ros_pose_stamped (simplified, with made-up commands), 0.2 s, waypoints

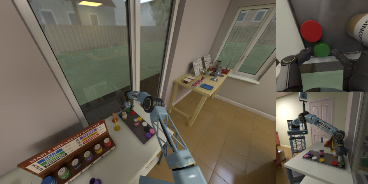R 862 494 30, 7 10 -99, -66 75 3, 52, tips 0 -39 176, 30 125 157, 0 37 178, -30 124 157. Base. Camera 27 219 928, 81 14 -57, 17 -99 0
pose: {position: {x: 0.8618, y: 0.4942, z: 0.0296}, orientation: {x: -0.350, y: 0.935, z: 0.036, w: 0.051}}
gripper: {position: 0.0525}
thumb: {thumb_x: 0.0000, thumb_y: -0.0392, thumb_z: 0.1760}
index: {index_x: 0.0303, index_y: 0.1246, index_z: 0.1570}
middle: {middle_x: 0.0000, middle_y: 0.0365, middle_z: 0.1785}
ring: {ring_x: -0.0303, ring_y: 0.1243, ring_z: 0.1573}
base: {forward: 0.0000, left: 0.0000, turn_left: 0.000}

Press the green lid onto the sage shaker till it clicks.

pose: {position: {x: 0.8620, y: 0.4945, z: 0.0302}, orientation: {x: -0.350, y: 0.935, z: 0.037, w: 0.050}}
gripper: {position: 0.0364}
thumb: {thumb_x: 0.0000, thumb_y: -0.0342, thumb_z: 0.1750}
index: {index_x: 0.0303, index_y: 0.1176, index_z: 0.1630}
middle: {middle_x: 0.0000, middle_y: 0.0265, middle_z: 0.1765}
ring: {ring_x: -0.0303, ring_y: 0.1173, ring_z: 0.1633}
base: {forward: 0.0002, left: 0.0000, turn_left: 0.000}
